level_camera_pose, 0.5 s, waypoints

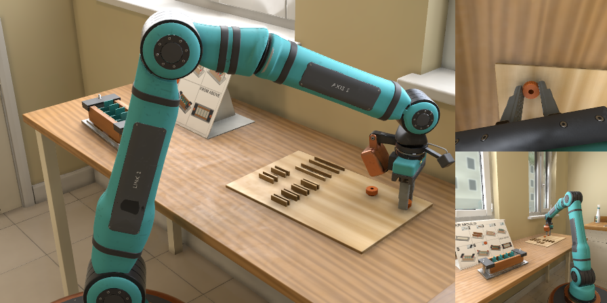R 392 756 1282, 0 100 0, -50 0 -86, 27. Camera 1561, -1 43 90, 100 3 0
R598689570500600500450500414027

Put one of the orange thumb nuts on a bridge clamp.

R597679571500600500450500414000
